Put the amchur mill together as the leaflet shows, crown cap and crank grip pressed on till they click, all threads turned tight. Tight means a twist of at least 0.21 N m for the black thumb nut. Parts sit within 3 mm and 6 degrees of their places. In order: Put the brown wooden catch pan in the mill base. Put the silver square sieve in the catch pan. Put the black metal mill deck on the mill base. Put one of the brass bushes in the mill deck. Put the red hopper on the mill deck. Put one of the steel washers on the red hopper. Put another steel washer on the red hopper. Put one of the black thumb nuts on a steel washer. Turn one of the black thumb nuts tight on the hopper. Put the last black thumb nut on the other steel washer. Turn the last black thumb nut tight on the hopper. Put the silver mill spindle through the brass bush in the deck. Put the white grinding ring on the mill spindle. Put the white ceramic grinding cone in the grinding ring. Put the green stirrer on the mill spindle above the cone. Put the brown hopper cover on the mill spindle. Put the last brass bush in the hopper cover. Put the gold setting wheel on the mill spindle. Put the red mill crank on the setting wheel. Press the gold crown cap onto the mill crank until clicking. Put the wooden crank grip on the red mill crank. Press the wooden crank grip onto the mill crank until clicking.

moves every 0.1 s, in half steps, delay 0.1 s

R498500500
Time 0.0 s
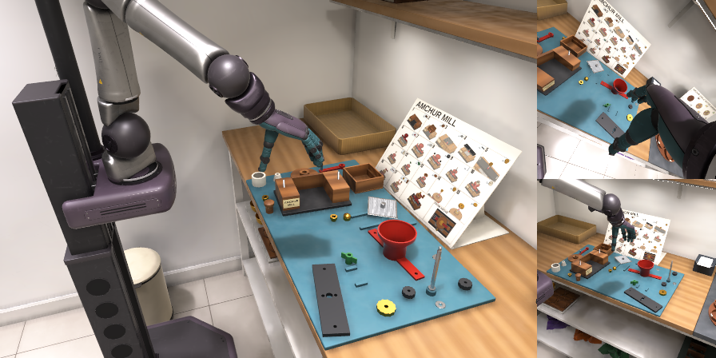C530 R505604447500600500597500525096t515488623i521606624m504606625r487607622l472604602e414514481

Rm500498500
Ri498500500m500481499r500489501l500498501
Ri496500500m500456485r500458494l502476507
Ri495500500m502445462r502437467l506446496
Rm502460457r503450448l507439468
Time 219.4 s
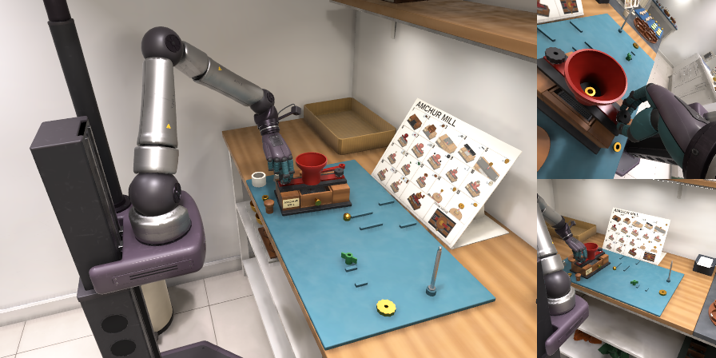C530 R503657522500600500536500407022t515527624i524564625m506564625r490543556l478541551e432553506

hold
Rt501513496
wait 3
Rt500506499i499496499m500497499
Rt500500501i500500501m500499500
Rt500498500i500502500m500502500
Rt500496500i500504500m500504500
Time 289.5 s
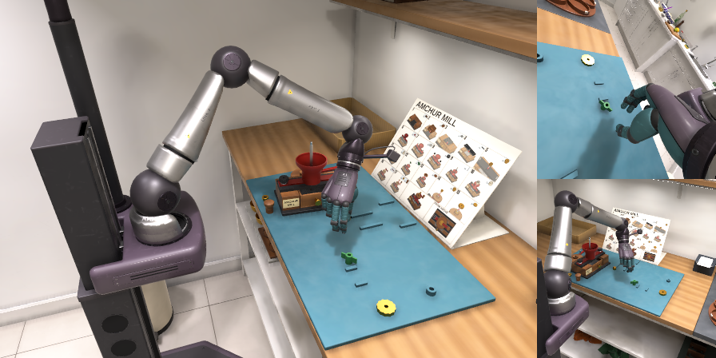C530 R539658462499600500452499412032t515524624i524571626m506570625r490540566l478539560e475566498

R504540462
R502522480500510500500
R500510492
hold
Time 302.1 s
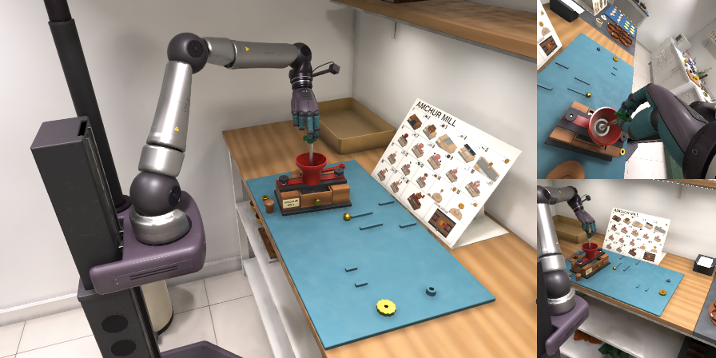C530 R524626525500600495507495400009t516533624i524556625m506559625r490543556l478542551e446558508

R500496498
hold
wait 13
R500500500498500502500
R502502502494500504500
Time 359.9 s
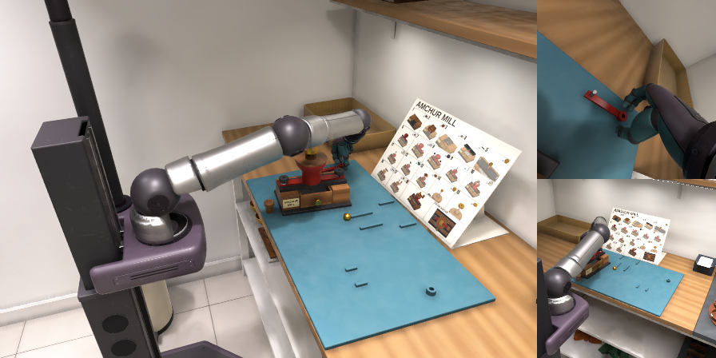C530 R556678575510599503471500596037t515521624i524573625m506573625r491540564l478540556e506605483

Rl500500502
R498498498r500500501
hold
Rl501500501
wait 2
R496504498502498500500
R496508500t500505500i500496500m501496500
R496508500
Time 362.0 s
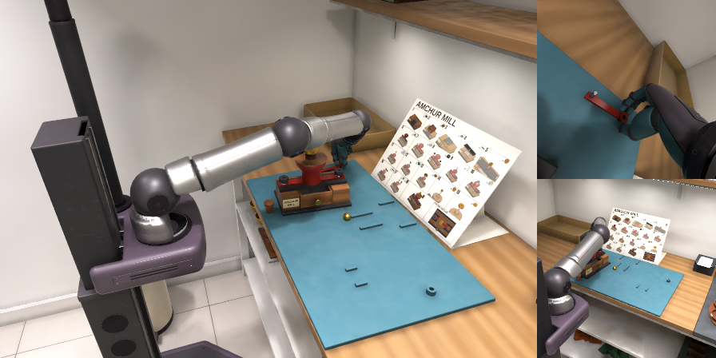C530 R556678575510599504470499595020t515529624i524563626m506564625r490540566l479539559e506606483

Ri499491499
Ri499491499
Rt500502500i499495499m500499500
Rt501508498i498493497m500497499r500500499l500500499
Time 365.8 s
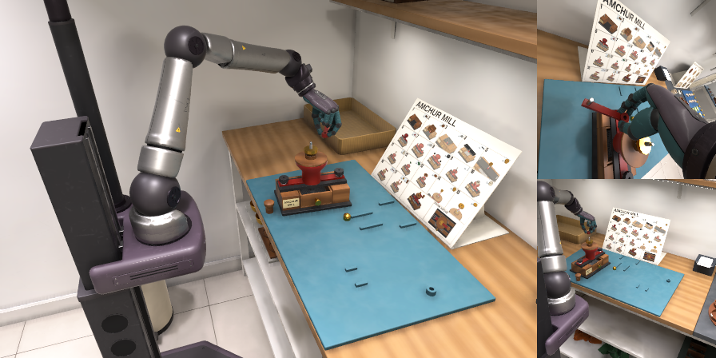C530 R536631544498600495590500456013t514532624i524557626m506562624r490543556l478542551e447553501

R460450444500596500500
R458448440500596502500
R454450438498592502500
R454456438498584502500
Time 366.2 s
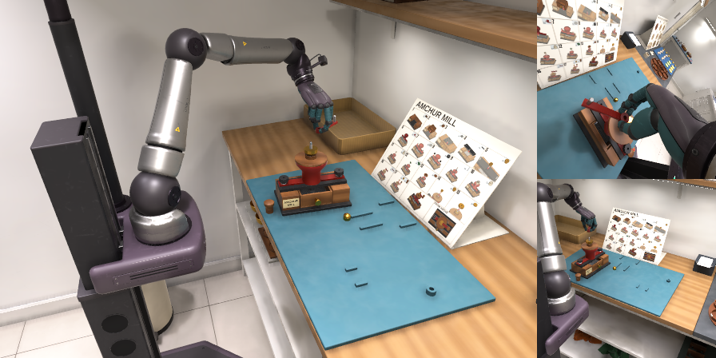C530 R531623535496600498555500417013t514532624i524557626m506562624r490543556l478542551e447555503

R462484450498564502500
R472510464500542502500
R484522480
hold
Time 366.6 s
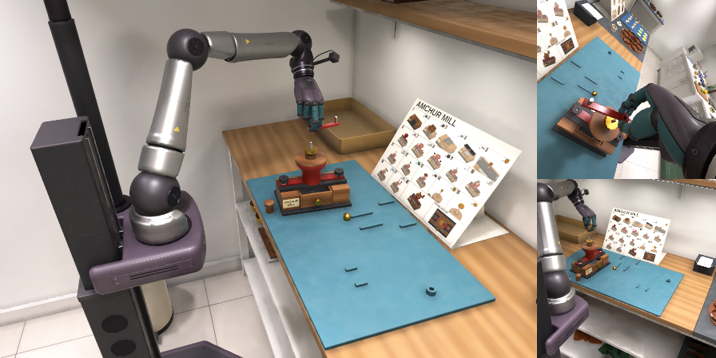C530 R525619527496600499520500402013t514532624i524557626m506562624r490543556l478542551e447555503

hold
hold
hold
hold
hold
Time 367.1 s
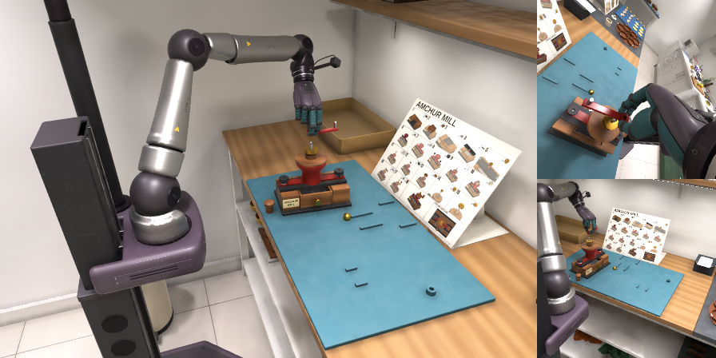C530 R524621526495600499516500401013t514532624i524557626m506562624r490543556l478542551e448555504

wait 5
R498500498500504500500
R498504498498508498500
R498508498498512498500
R498510498498514498500
R498512498498514498500
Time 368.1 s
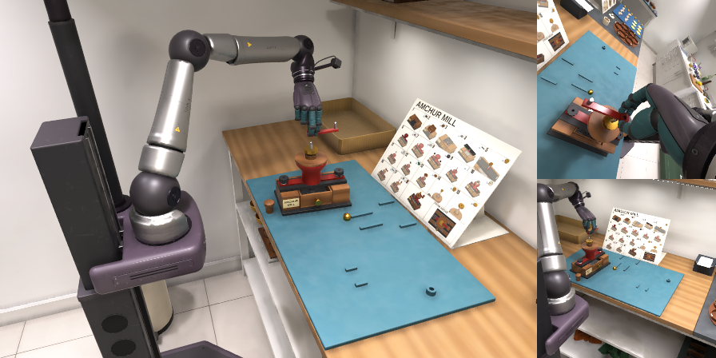C530 R524622526495600499513499401013t514532624i524557626m506562624r490543556l478542551e448556505

R500512498496514498500
R498512498496514496500
R498510498496516496500
R498510496498514498500
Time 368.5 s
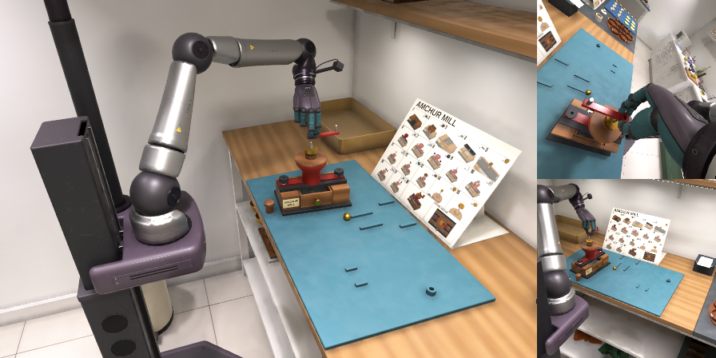C530 R525624526496600498506498400013t514532624i524557626m506562624r490543556l478542551e450558507

R498510496t503515495
R500510496
R498508498
R498508498
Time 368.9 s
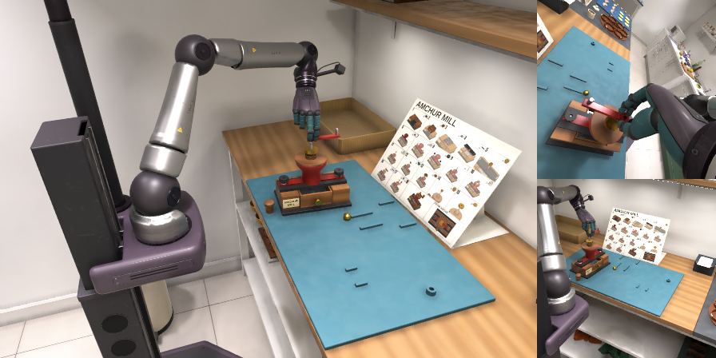C530 R525626526497600496499496400013t515532624i524558626m506562624r490543556l478542551e450560508

R498506498
R498506498
R498504498
R498506498
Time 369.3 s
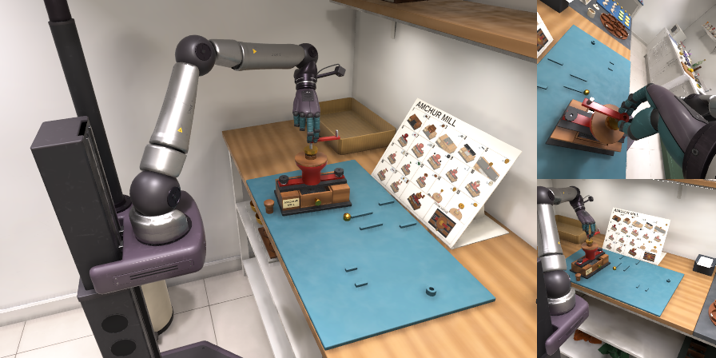C530 R525627526497600497499497400013t515532624i524558626m506562624r490543556l478542551e451560508

R498508496
R498512496
R498514496
R498514498
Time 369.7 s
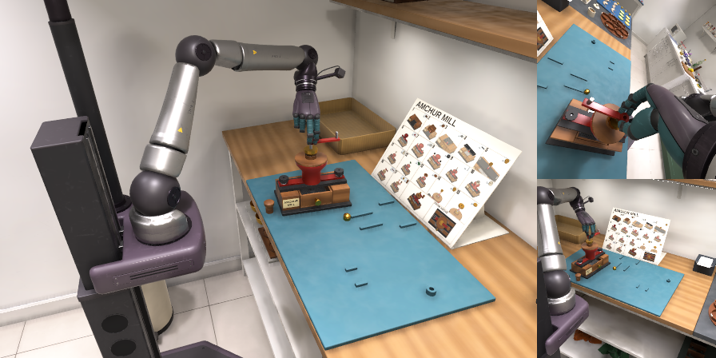C530 R524629526497600497499497400013t515532624i524558626m506562624r490543556l478542551e451560508

R498514498
R498512498
R498510498
R500508498
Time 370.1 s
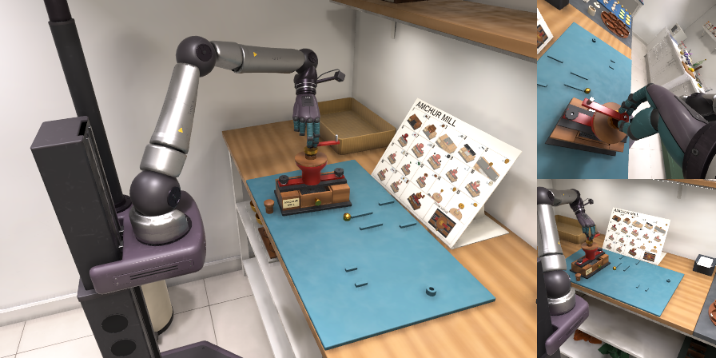C530 R524631526497600497499497400013t515532624i525558626m506562624r490543556l478542551e451561509

R500506498
R498504496
R498504496
R498504496
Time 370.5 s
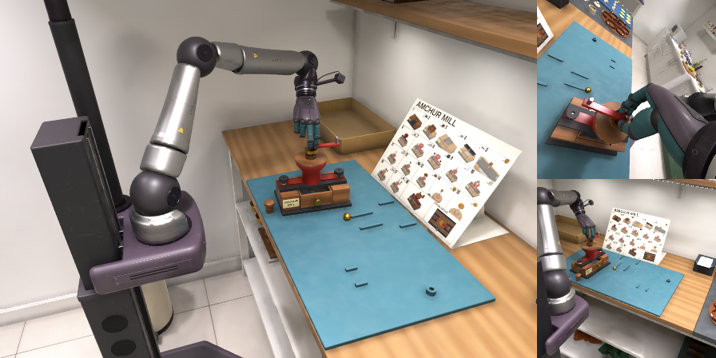C530 R525632526497600497499497400013t515532624i525558626m506562624r490543556l478542551e451561509

hold
R498498498
hold
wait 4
Rt502512496i498493498m500494498
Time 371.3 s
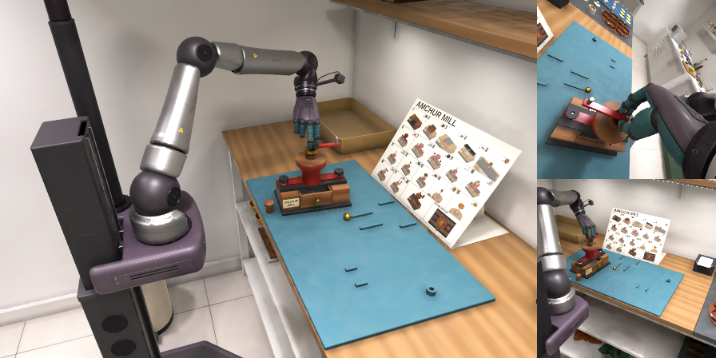C530 R524633526497600497499497400013t515532624i525558626m506562624r490543556l478542551e451561509

Rt501505499i499498499m500498499
Rt500499500i500501500m500501500
Rt500497500i500503500m500503500
Rt500495500i500504500m500505500
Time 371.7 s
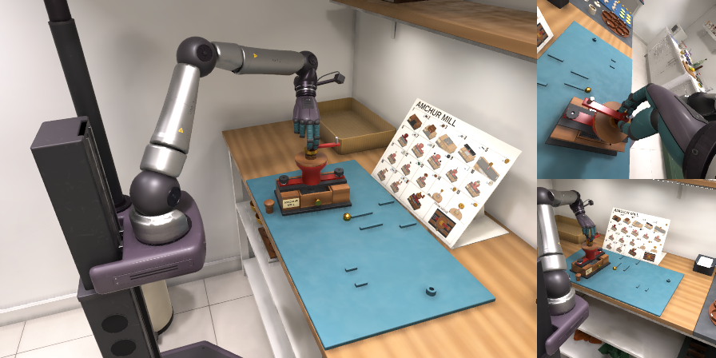C530 R524633526497600497499497400016t515531624i525559626m506564625r490543556l478542551e451561509

Rt500493500i500512499m500508500r500499502l500499501
Rt500496500i499509499m500504500r500498506l501498505
Ri499505499m500500501r500499504l500498504
R500496496t500498500i500503500m500501500r500499507l500499506
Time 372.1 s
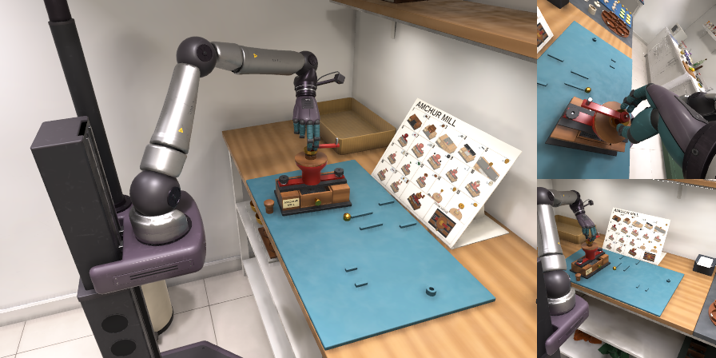C530 R524633526497600497499497400030t515525624i524569625m506570625r490541560l479540554e451561509

R500478496500498498500i500502500m500502500l500499504
R500456494500494498500m500502500r500499504l501499504
R506444488500474498500r500500502
R512446478500450500500
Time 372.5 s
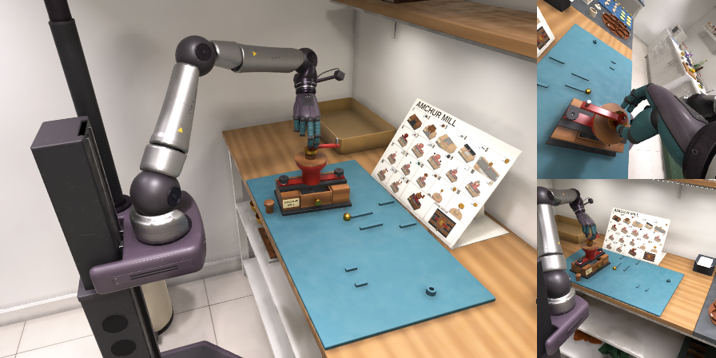C530 R525629526498600496501496400034t514523624i524571625m506571625r490540565l479539559e450560509

R522464468500428500500
R528484460500416500500
R528500458502410500500
R528510458502408500500
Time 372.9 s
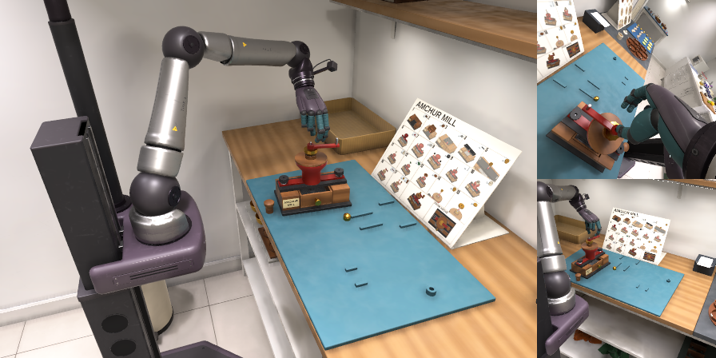C530 R528624522499600496537497407034t514523624i524571625m506571625r490540566l479539560e445553501

R526516460502408498500
R526518462502408498500
R524518464502408498500
R524518464502408500500
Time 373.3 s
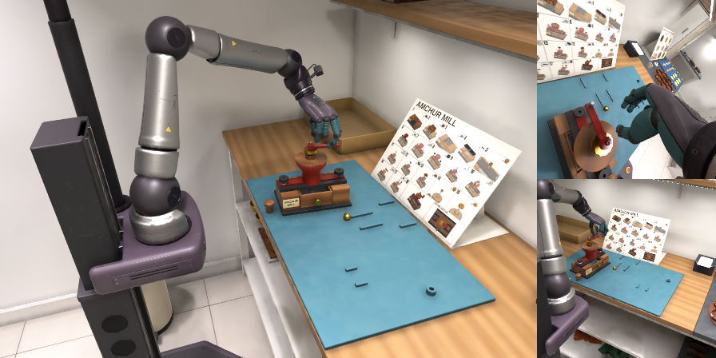C530 R533626516500600497577498436034t514523624i524571625m506571625r490540566l479539560e440545489

R522518464502408500500
R522518466502408500500
R522518466502410498500
R522518468502410498500
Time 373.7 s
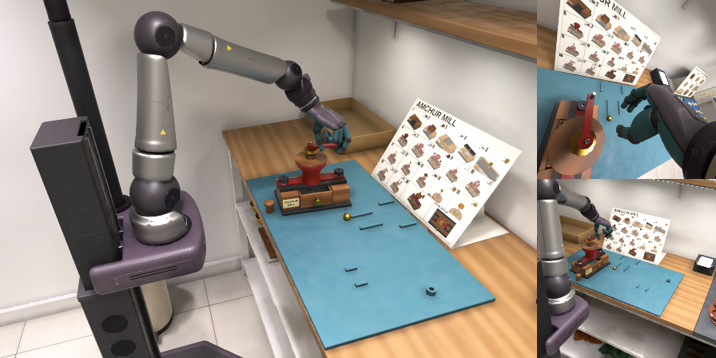C530 R537629511500600498598499481034t514523624i524571625m506571625r490540566l479539560e438541477

R522518468502416498500
R522516468502420498500
R522516470502424498500
R520516470502426500500
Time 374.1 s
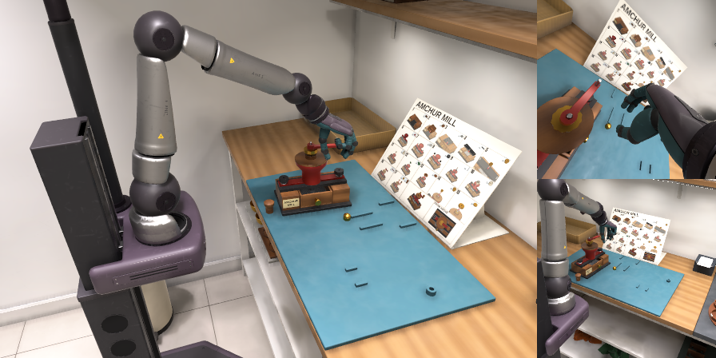C530 R540633507501600498597500526034t514523624i524571625m506571625r490540566l479539560e441540468

R520518472502426500500
R520522472502422500500
R520526474504418500500
R520532474504412500500
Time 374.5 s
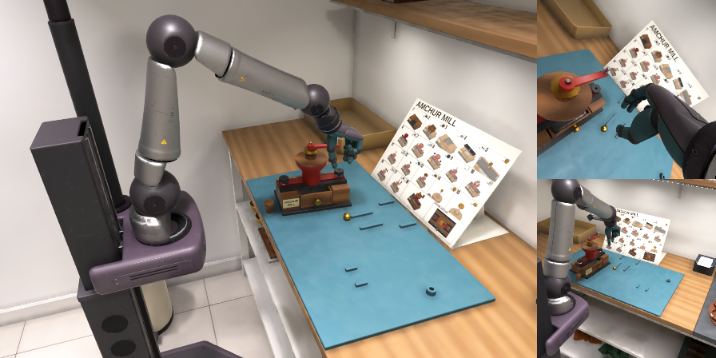C530 R543636503501600498578501562034t514523624i524571625m506571625r490540566l479539560e449541460

R520536476504410500500
R518542478504408500500
R514550480502408500500
R510566482502416502500
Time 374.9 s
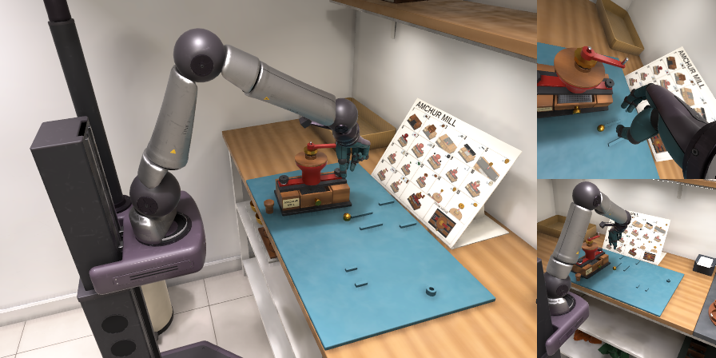C530 R547642499501600500540500592034t514523624i524571625m506571625r490540566l479539560e463546451

R508584486500428502500
R504604490500450502500
R502618494500472500500
R498608498
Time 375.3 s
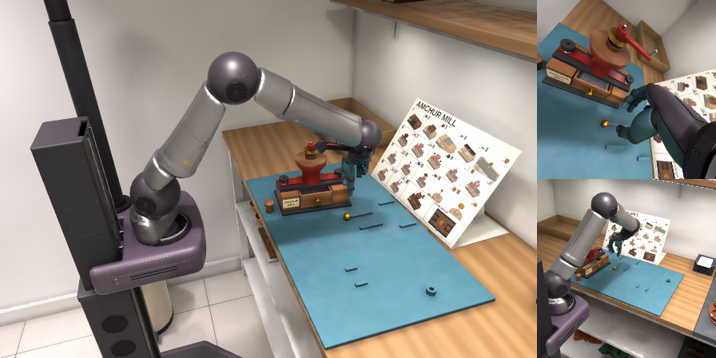C530 R548656497500600500504500600034t514523624i524571625m506571625r490540566l479539560e479556445

R498588498
R496558500
R498534500
R498516500
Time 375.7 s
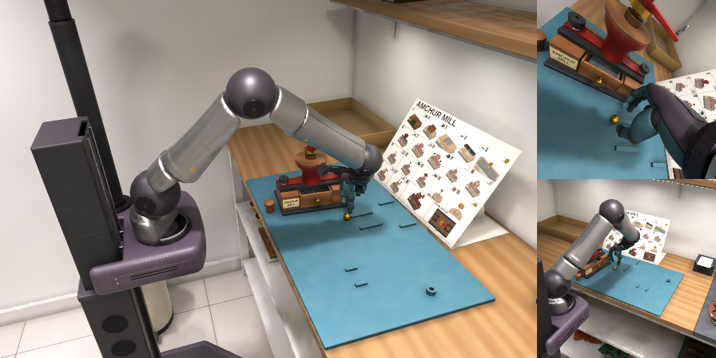C530 R548669497500600500501500600034t514523624i524571625m506571625r490540566l479539560e487563443

hold
hold
hold
R498516500
R496534500
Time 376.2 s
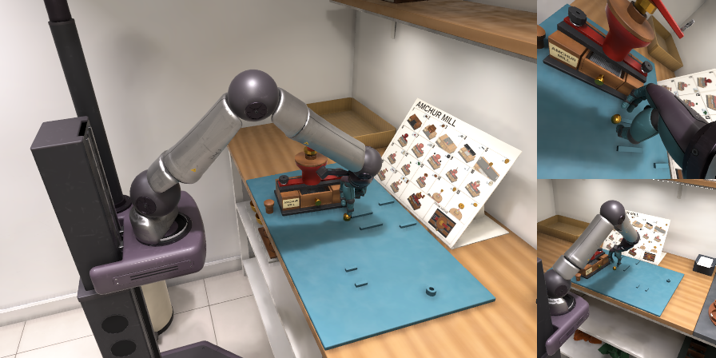C530 R548671497500600500501500600034t514523624i524571625m506571625r490540566l479539560e488564443

R496544500
R496542500
R498530500
hold
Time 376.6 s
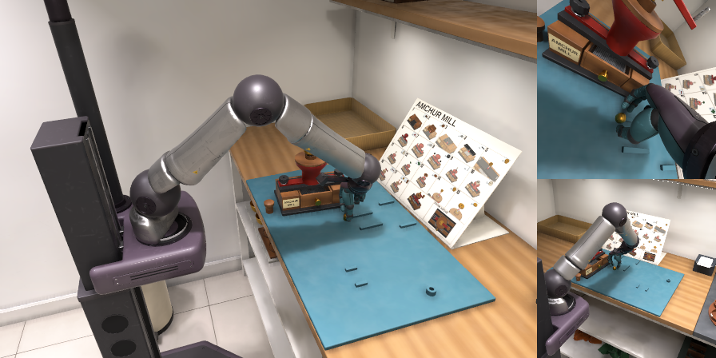C530 R548676497500600500501500600034t514523624i524571625m506571625r490540566l479539560e490567442

hold
Rt501504500i500496500m500495500
hold
Ri500496500m500495500
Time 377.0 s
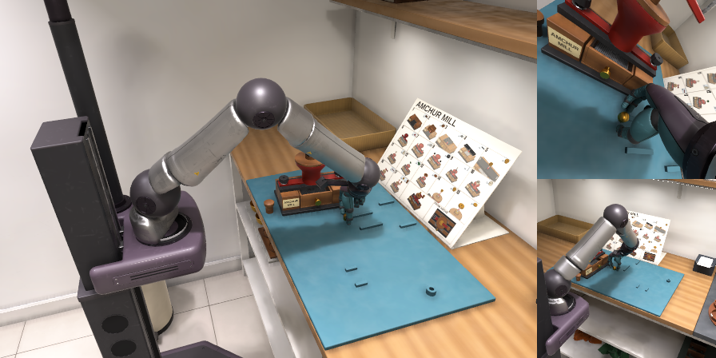C530 R548679497500600500501500600034t514523624i524571625m506571625r490540566l479539560e491569442

Rt500503500i500496500m500495500
Rt500503500i500496500m500495500
Rt500504500i500496500m500495500
Rt500504500i500496500m500500499
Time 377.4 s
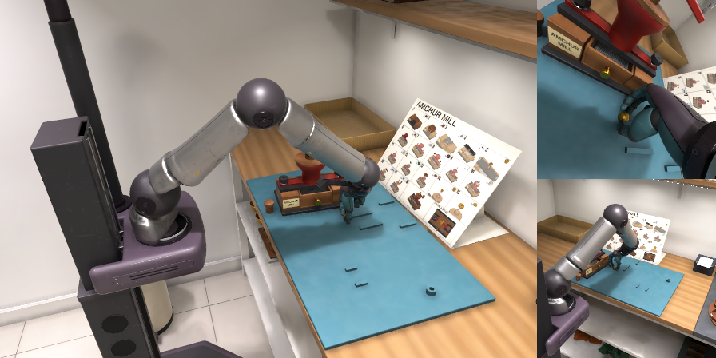C530 R548679497500600500501500600023t515527624i524565625m506564625r490540566l479539560e491569442

Rt500504500i500496500m500501499
Rt500504500i500495500m500501500
Rt500502500i500499500
Rt501507498i499496499m500497499r500500499l500500499
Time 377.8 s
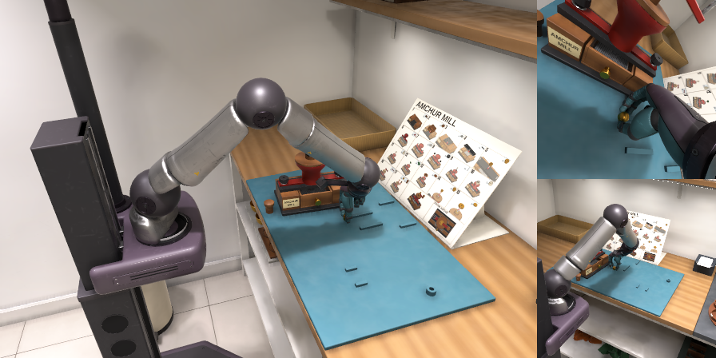C530 R548679497500600500501500600018t515531624i524562626m506565625r490540566l479539560e491569442

Rt501515495i498493497m500493497r500500497l500500498
Rt502520493i498489496m500490496l501500497
Rr500500497
Ri498488496r500500497l501501497
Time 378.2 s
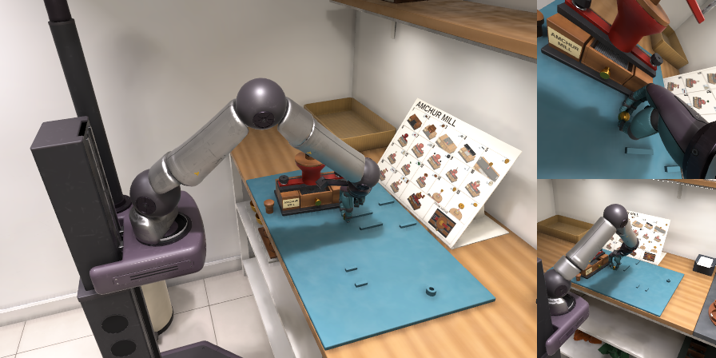C530 R548679497500600500501500600014t515534624i523561625m506563625r490540563l479539558e491569442

hold
Ri498489496r500500497l500500498
Rl500500498
Rr499500497l500500498
R498494498
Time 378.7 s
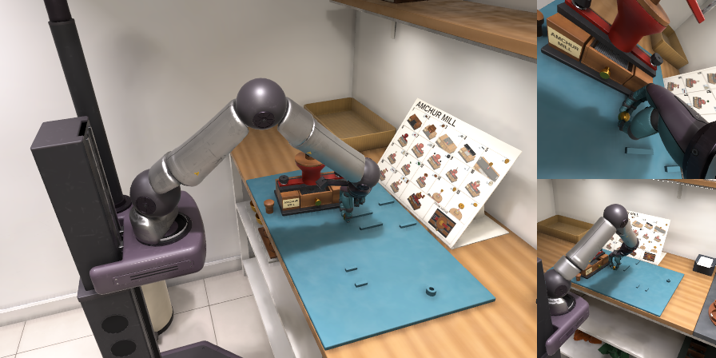C530 R548679497500600500501500600013t515533624i523560625m507563625r491540560l479539554e491569442

R498478498r500501498l500501498e492488508
R498456498e480476510
R498422500e466460514
R496392500r499501499l500501499
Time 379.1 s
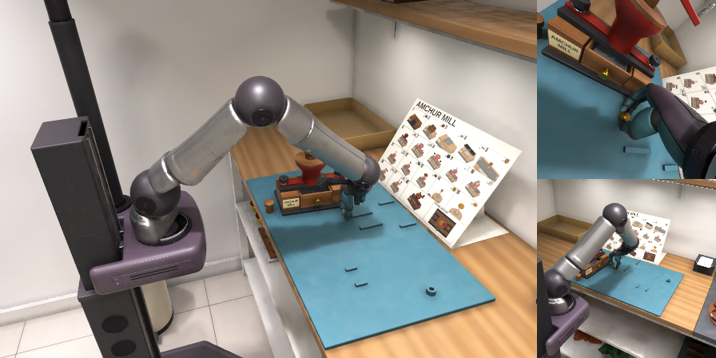C530 R548676497500600500501500600013t515533624i524560625m507563625r490541557l479540552e490567443

R496366502
R492350508
R480346522502500500500r500502499l500501500
R464350540
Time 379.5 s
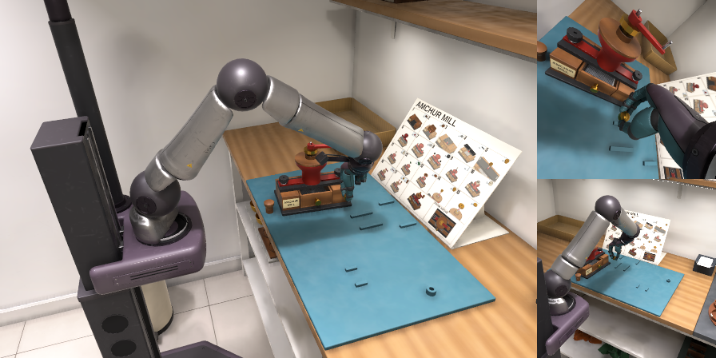C530 R548658498500600500501500600013t515533624i524560625m507563625r490542556l478541551e481558444

R446364560504498500500
R432376578
R424388588504500498500
R420396596504500498500
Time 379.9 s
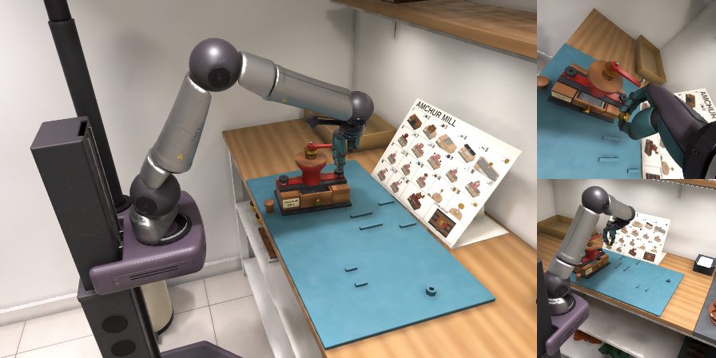C530 R541636506501600501500499600013t515533624i524560625m507563625r490543556l478542551e469549448

R420406594
R424422588504500500500
R442460564
R464498540
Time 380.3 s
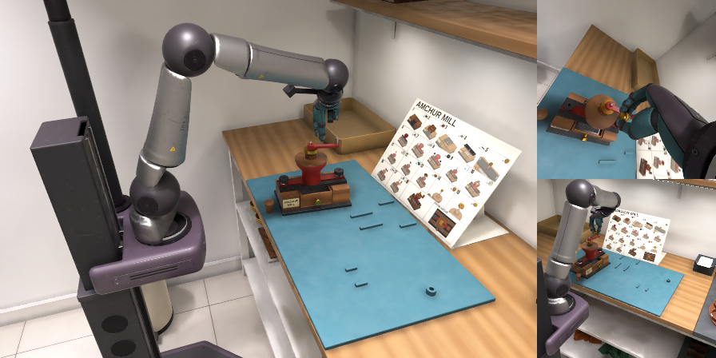C530 R529620521502600503501497600013t515533624i524560625m507563625r490543556l478542551e457543452

R482516516
R492514506
hold
hold
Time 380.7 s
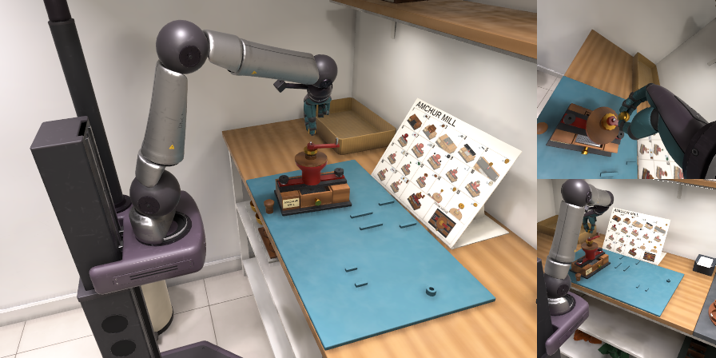C530 R525620526501600504501496600013t515533624i524560625m507563625r490543556l478542551e455542454

hold
Rt503519493
hold
hold
hold
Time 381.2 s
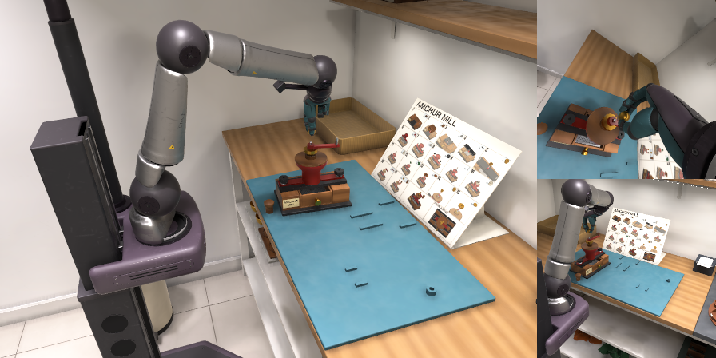C530 R524621526501600504501496600013t515534624i524560625m507563625r490543556l478542551e455542454

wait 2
R498502498
R496508496
R496512496
R496514496
R496512496
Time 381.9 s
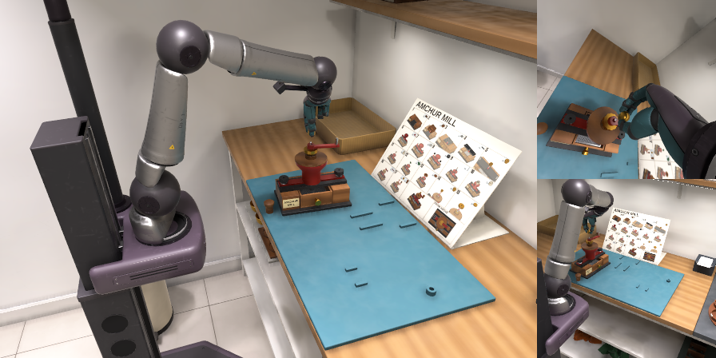C530 R524622526502600504501496600013t515534624i524560625m507563625r490543556l478542551e455542453

R496512496
R496512496
R496514498
R496514498
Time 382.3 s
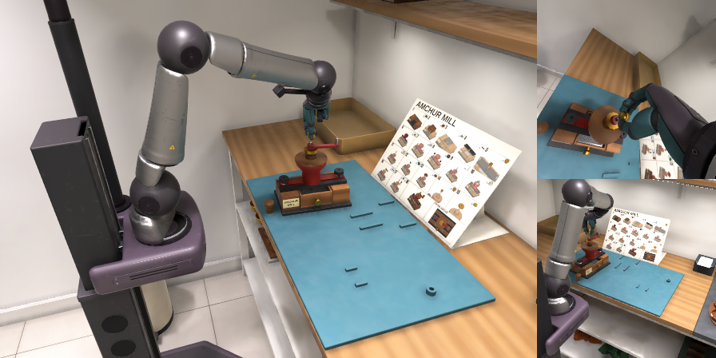C530 R524624525501600504501496600013t515534624i524560625m507563625r490543556l478542551e456543453

R496514498
R496510498
R498508498
R498506498
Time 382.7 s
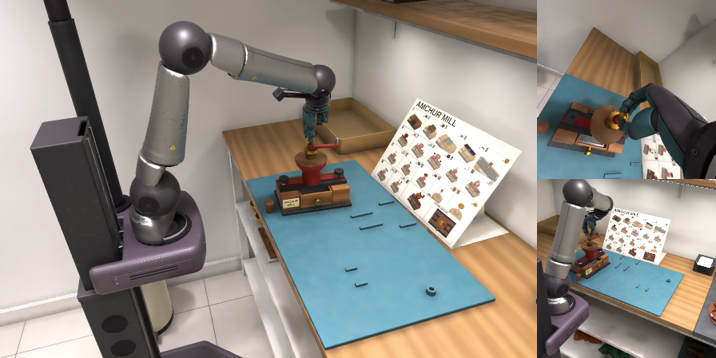C530 R524626525501600504501496600013t515534624i524560625m507563625r490543556l478542551e456543453

R500506498
R498504498
R498504498
R498504498
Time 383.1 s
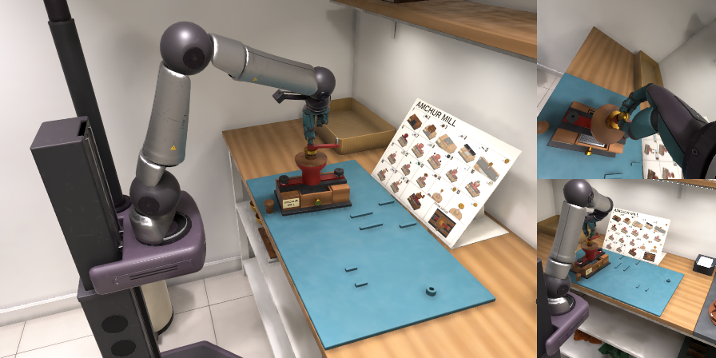C530 R524628525501600504501496600013t515534624i524560625m507563625r490543556l478542551e457543453

hold
R498504498
R498504498
R498506498
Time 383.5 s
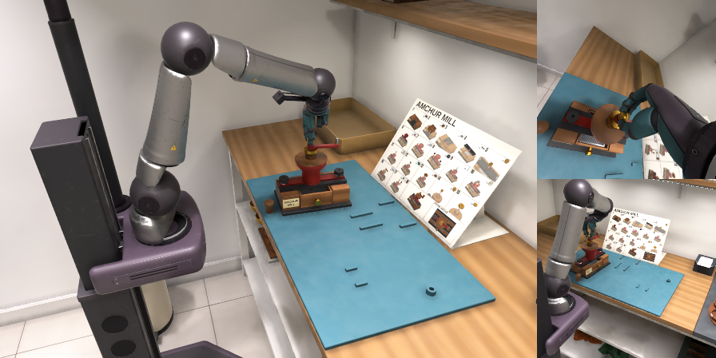C530 R524628525501600504501496600013t515534624i524560625m507563625r490543556l478542551e457543453

R498506498
R498508498
R498508498
hold
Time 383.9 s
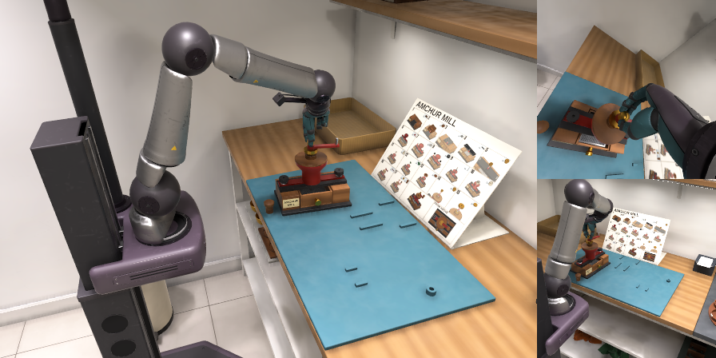C530 R524629525501600504501496600013t515534624i524560625m507563625r490543556l478542551e458543453

R498498498
hold
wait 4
Rt503521492i498487496m499490497
R498502498t503524491i498486495m499489496
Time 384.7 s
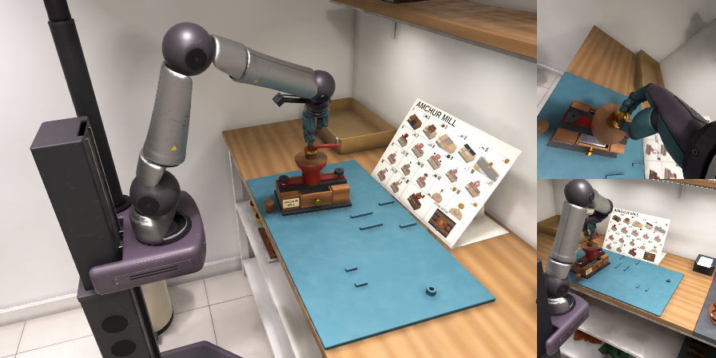C530 R523630526501600504501496600013t515534624i524560625m507563625r490543556l478542551e458543453

R498504498t503524490
R498506496
R498508496
R500510498
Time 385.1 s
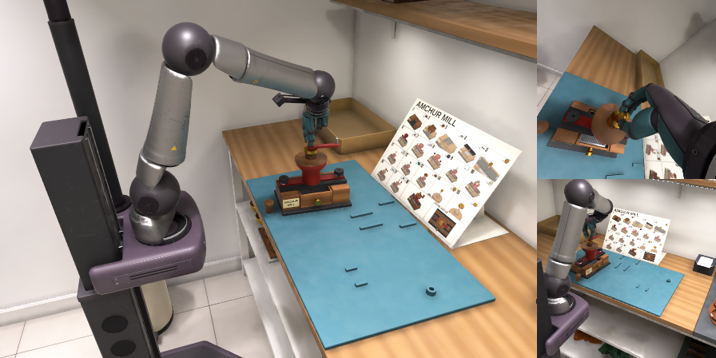C530 R523630526502600504501496600012t515534623i524560625m506562625r490543556l478542551e458543453

R498512498
R498514498
R498516498
R498518496
